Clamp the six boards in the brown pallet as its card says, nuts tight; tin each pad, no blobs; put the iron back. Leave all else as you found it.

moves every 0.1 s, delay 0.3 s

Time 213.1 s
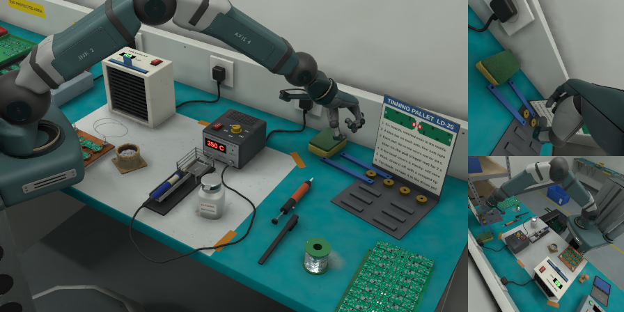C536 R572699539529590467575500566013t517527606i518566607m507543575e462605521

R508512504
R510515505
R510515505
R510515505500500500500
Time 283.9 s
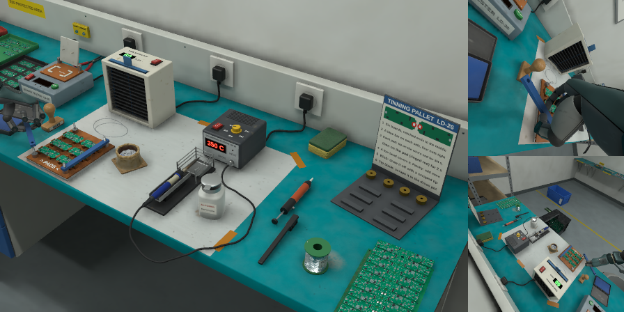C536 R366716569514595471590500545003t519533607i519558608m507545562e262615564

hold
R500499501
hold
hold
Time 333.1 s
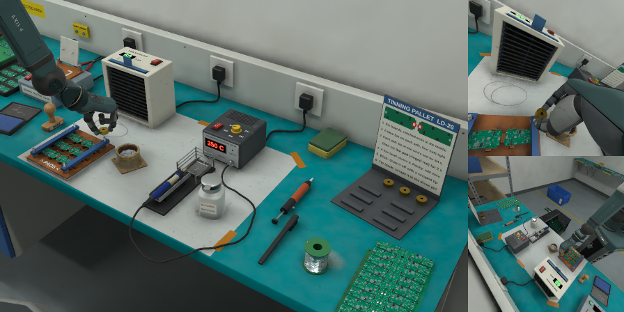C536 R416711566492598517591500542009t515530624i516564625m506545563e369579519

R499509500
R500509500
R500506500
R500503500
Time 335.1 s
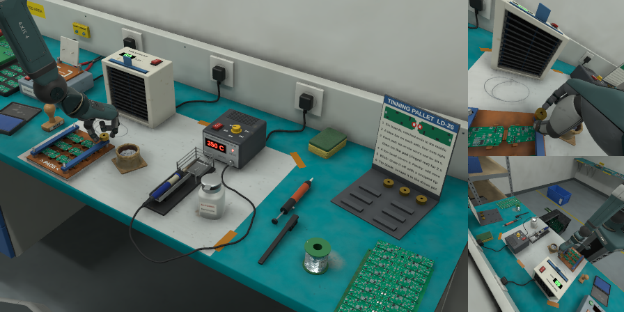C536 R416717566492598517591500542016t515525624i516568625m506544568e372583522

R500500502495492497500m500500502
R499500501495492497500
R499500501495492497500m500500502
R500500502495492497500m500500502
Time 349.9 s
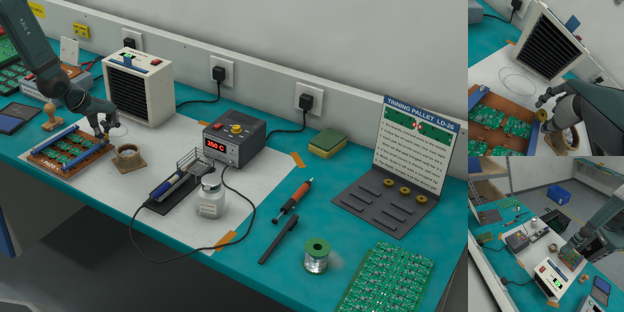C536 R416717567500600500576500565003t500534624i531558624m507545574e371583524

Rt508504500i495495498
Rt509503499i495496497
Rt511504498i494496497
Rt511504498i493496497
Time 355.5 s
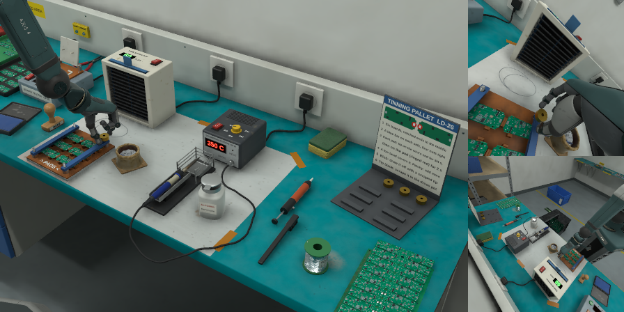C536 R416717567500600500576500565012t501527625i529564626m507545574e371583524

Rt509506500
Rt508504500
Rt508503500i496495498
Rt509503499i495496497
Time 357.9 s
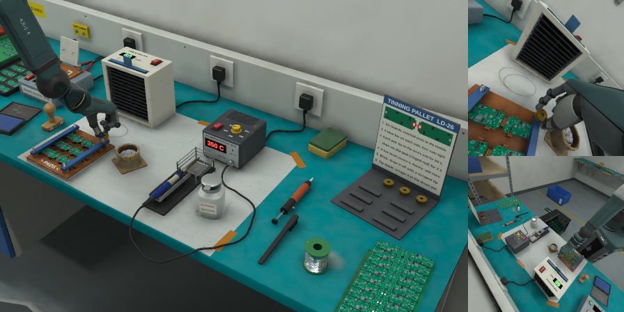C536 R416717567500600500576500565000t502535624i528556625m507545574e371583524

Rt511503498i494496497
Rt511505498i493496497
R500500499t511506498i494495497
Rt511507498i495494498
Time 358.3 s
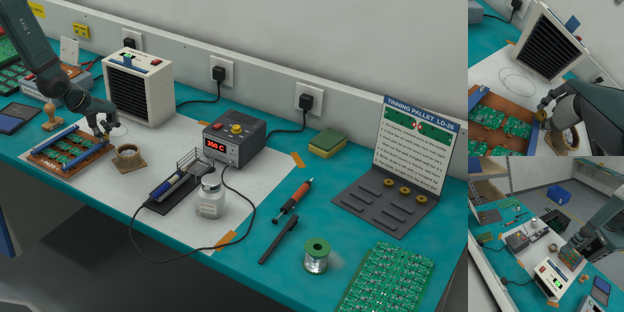C536 R416717567500600500576500565006t505531625i524560625m507545574e371583524

hold
Rt504498500i498502500
Rt502495500i498505500
Rt500495500i499505500
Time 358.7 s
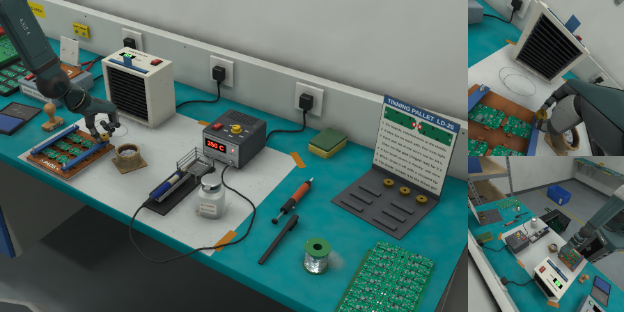C536 R416717567500600500576500565010t515529625i516563625m507545574e371583524

Rt495496500i504504500
Rt488501500i511499500
Rt484506500i515495500
Rt486508500i513492500
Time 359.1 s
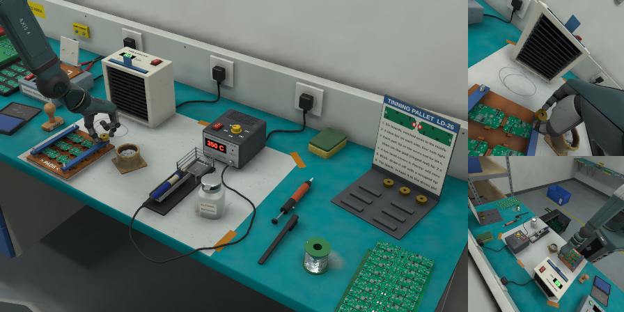C536 R416717567500600500576500565017t515524625i516568625m507545574e371583523

Rt494509500i506492500
Rt502510499i498491498
Rt508511499i494490498
Rt509506500
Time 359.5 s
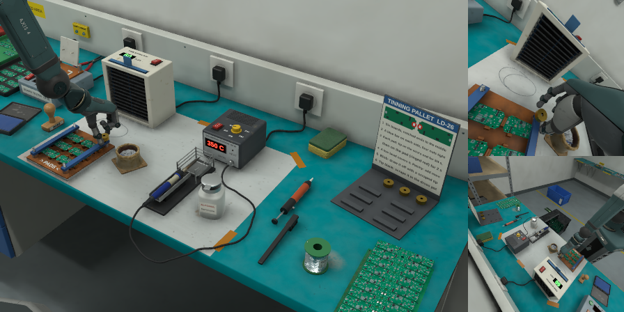C536 R416717567500600500576500565008t498530625i532561625m507545574e371583523

hold
Rt508503500i495495498
Rt509503499i494496498
Rt510503498i493496497
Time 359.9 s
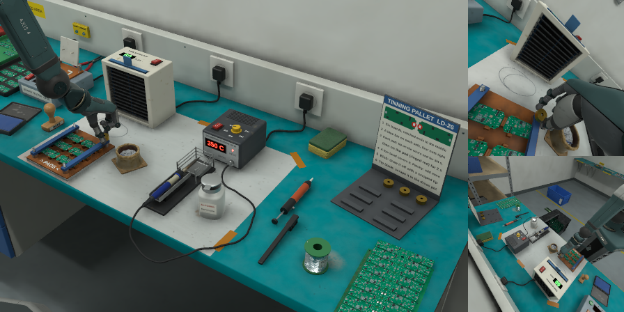C536 R416717567500600500576500565001t502535625i529557625m507545574e371582523

Rt511504498i493495497
Rt511506498i493494497
Rt510507498i494493498
Rt509508498
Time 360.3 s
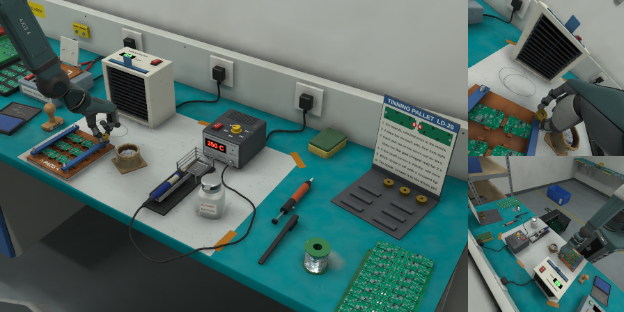C536 R416717567500600500576500565007t507531625i522561625m507545574e371583524

Rt505499500i498501500
Rt503496500i499504500
Rt502495500i499505500
Rt498496500i502504500
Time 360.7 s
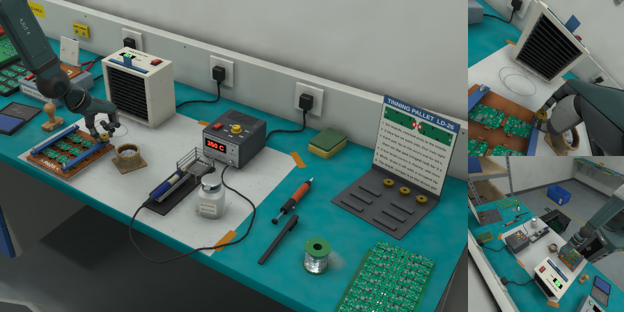C536 R416717567500600500576500565011t514528625i515563626m507545574e371583524

Rt491499500i508501500
Rt485504500i514496500
Rt484508500i515493500
Rt491509499i509492499
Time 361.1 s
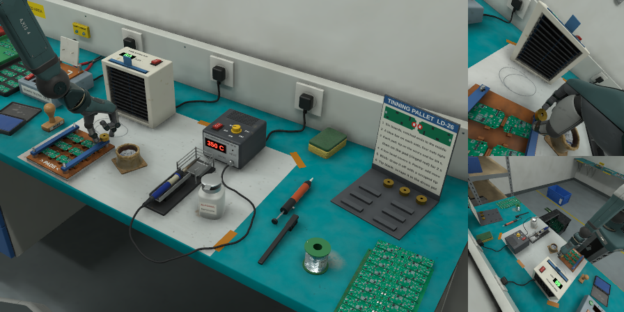C536 R416717567500600500576500565018t513523625i518568626m507545574e371583523

Rt499510499i501491498
Rt506511499i495490498
Rt508509499i494491498
Rt508504500i495494499
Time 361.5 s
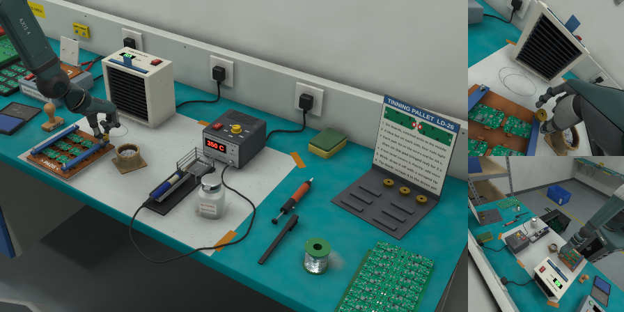C536 R416717567500600500576500565004t499533625i531559625m507545574e371583523

hold
Ri496494498
Rt508504499i496495497
Ri495495497
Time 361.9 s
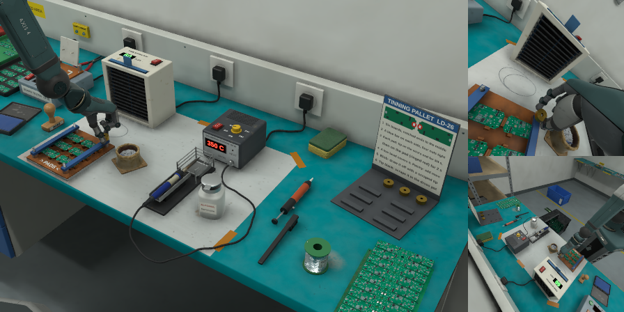C536 R416717567500600500576500565002t502534625i528558626m507545574e371582523

Rt509504499
Rt509505499i496494498
Ri496494498
hold
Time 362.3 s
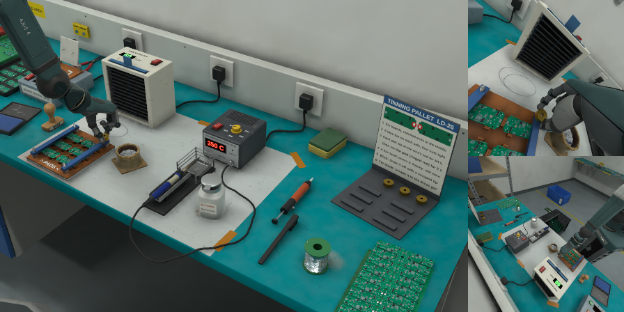C536 R416717567500600500576500565005t504532624i525560625m507545574e371583524

Rt504505499i499495498
Rt500499500i501500499
Rt498495500i502504500
Rt500494500i501505500
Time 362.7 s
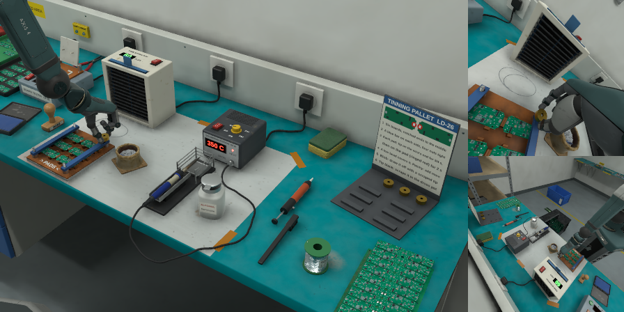C536 R416717567500600500576500565008t507531624i522562625m507545574e371583524

Rt503494500i498504500
Rt506496500i494503500
Rt508498500i493502500
Rt499500500i501500500
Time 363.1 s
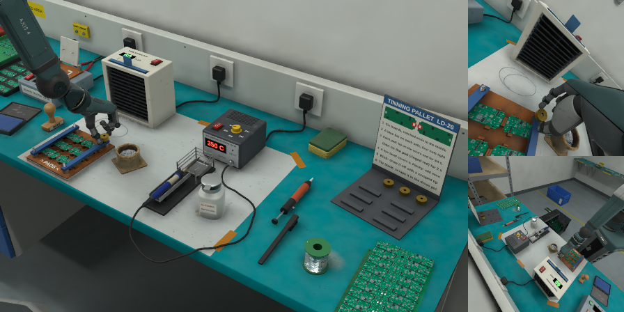C536 R416717567500600500576500565015t506525624i524566625m507545574e371583524

Rt501500500i499501500
Rt503500500i497502500m499499500
Rt505500500i496502500
Ri497501500
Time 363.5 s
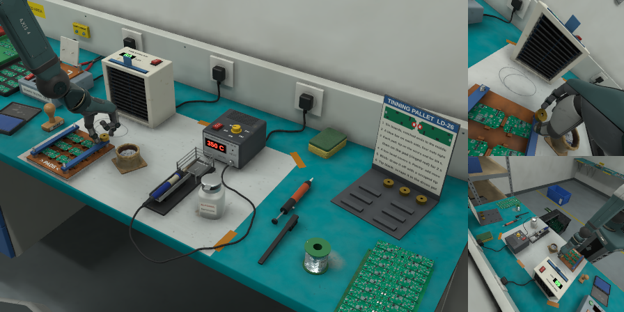C536 R416717567500600500576500565018t510524624i520568625m507545574e371583523

Rt501506500i498497500
hold
Ri499496500
Ri500495500
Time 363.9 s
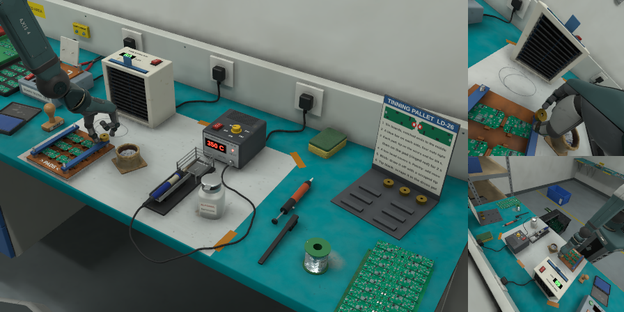C536 R416717567500600500576500565017t515525625i516569625m506544574e371583523

Rt500500499i500495500
Ri500495500
Rt500502500i500499500
Rt501507499i501496499m500500499
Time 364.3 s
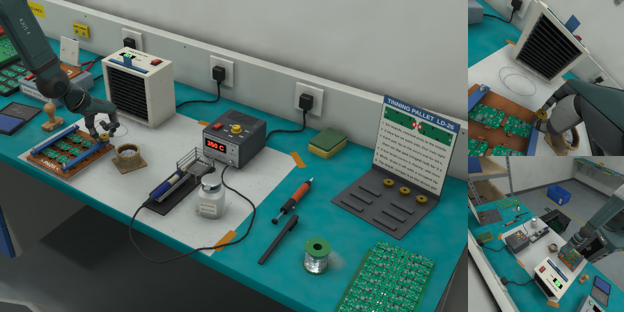C536 R416717567500600500576500565011t515528625i515564626m506543574e371582523

Rt501510498i501493498m500500497
hold
Rt501509498i501492498m500500497
Rm500500497
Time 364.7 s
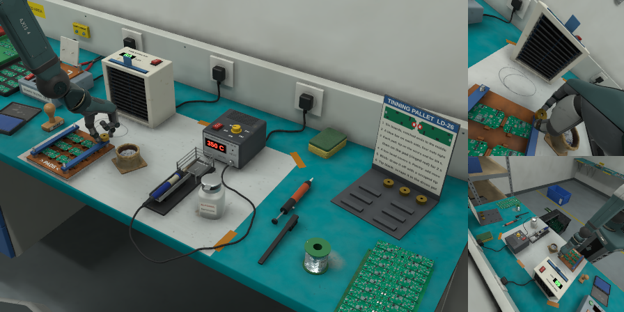C536 R416717567500600500576500565010t515529624i515563626m506544573e371583523

Rm500500497
Rm500500497
hold
Rm500500497
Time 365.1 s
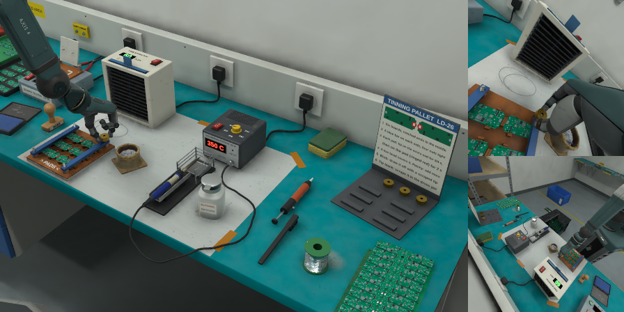C536 R416717567500600500576500565009t515529624i515563626m506544569e371583523

hold
Rm500500497
hold
Rm500501498
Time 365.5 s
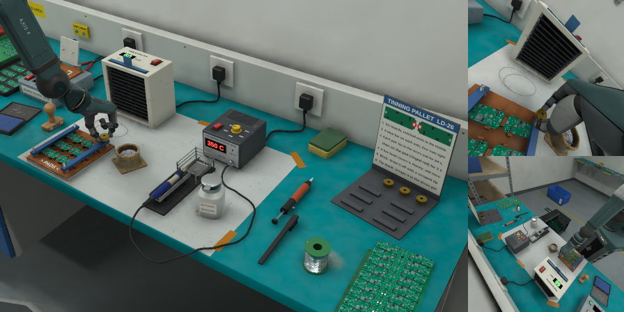C536 R416717567500600500576500565009t515529624i515563626m506544566e371583523

hold
hold
hold
Rt501504499i501497499m500500501
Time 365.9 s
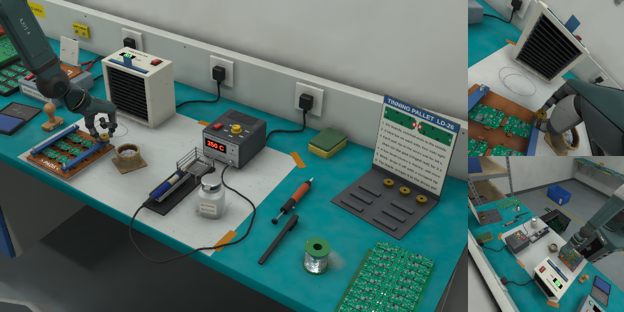C536 R416717567500600500576500565010t515529624i515563626m506545564e371583523

Rt500496500i500504500m500500502
Rt498495500i501505500m500500503
Rt493497500i506503500m500500503
Rt488502500i512498500m500500503
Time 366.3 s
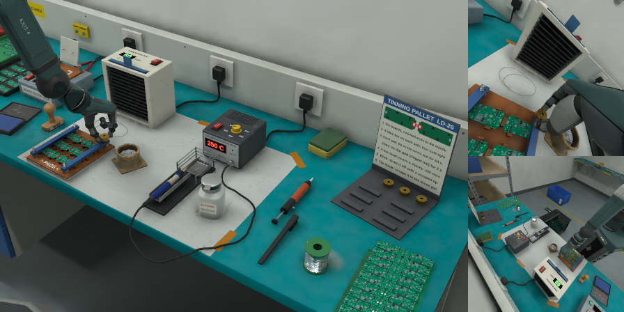C536 R416717567500600500576500565011t515528624i516564626m506545564e371583523

Rt486506500i514494500
Rt490508500i509492500m500500502
Rt497509500i502492499
Rt505510499i496491498
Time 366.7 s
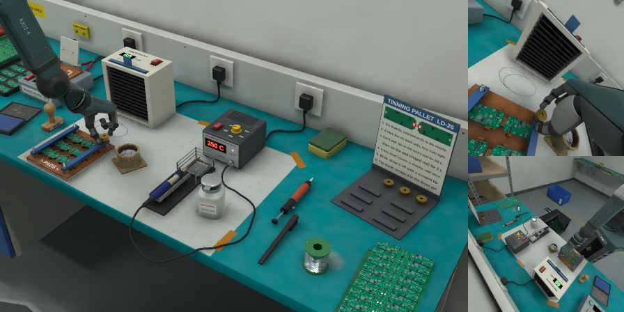C536 R416717567500600500576500565012t504527625i527565626m506545568e371583523

Rt508510499i494490498m500500501
Rt508505500i495493499
Rt508504500i496494498
Rt509504499i496495497
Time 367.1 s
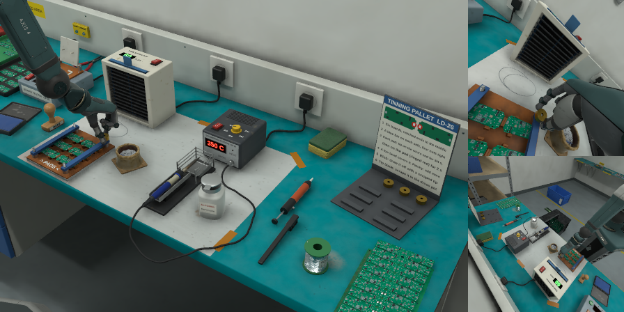C536 R416717567500600500576500565000t502536624i528557625m506545569e371583524

Rt510504499i495495497m500500501
Rt511505498i494495497
Rt511506498i493494498
Rt511507498i493493498
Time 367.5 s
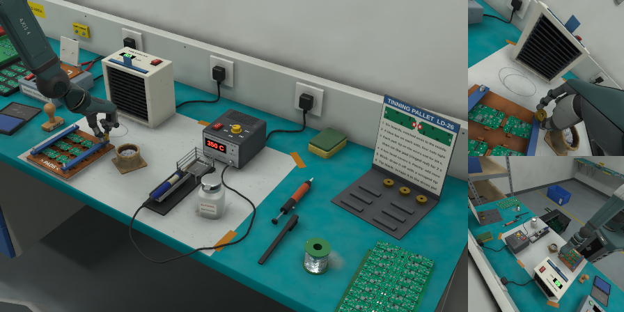C536 R416717567500600500576500565004t504533625i526559626m506545570e371583524

Rt510508498
Rt509509497
Rt505500500i499501500
Rt503497500i499504500
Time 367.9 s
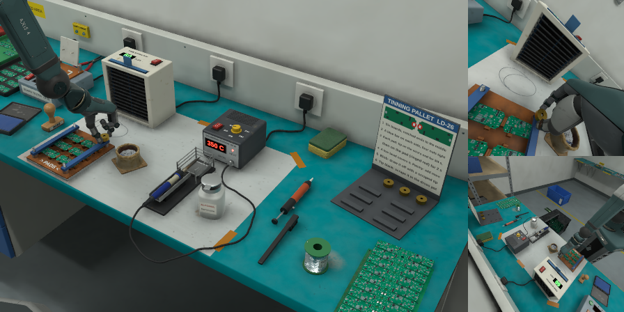C536 R416717567500600500576500565010t512529625i517563626m506545570e371583524

Rt501496500i499505500
Rt496497499i503503499
Rt489500499i509500499
Rt485505500i514495500
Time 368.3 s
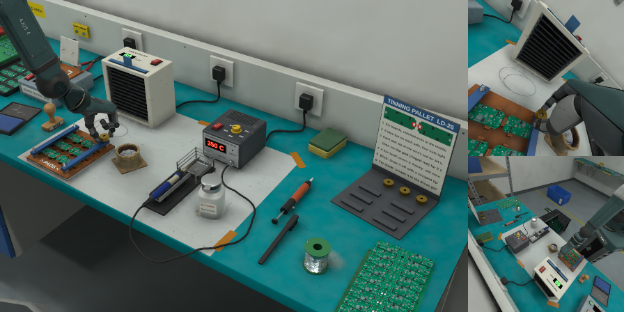C536 R416717567500600500576500565014t516527625i515566626m506545571e371583523

Rt486507500i513493500
Rt494508500i506492500
Rt502510500i499491499
Rt507511499i494490498
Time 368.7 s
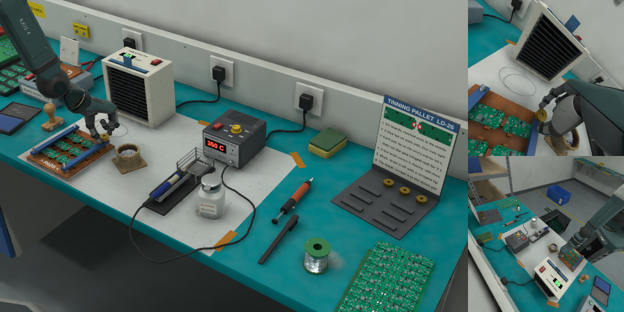C536 R416717567500600500576500565011t502529625i529563626m506545571e371583523

Rt509507500
Ri495494498
Rt508505499
Rt509505498i495494497
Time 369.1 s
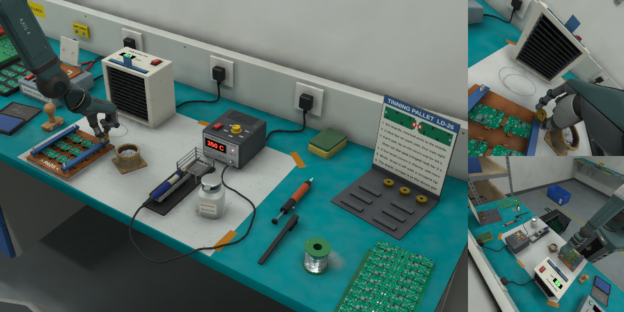C536 R416717567500600500576500565001t502535625i528558626m506545571e371583523

Rt510505498i494494497
Rt511505498i493494497
Rt511506498i493494497
Rt511508498i494493497
